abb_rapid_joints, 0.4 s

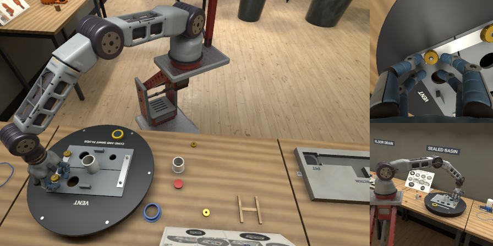R joints 71 74 50 0 56 165, 422 -711 90, 0 0 -100, -55 83 0, 34, tips 18 -25 147, 18 25 147, -18 19 145, -18 -18 145. Torso joints 564. Base. Camera 968 -509 836, -55 36 -75, 52 85 3
MoveAbsJ [71.2,74.4,50.0,0.0,55.8,165.3], vmax, fine, tool0;
g_MoveTo 34.4;
Set_thumb [18.3,-25.0,146.9];
Set_index [18.4,25.4,146.7];
Set_middle [-18.4,19.2,145.4];
Set_ring [-18.4,-18.4,145.1];
Set_torso [563.8];
Set_base [0.0,0.0,0.0];

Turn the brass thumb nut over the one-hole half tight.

MoveAbsJ [71.6,72.5,53.9,-0.1,53.6,128.3], vmax, fine, tool0;
g_MoveTo 32.2;
Set_thumb [18.3,-24.0,146.9];
Set_index [18.4,24.4,146.7];
Set_middle [-18.4,24.0,146.9];
Set_ring [-18.4,-23.9,146.6];
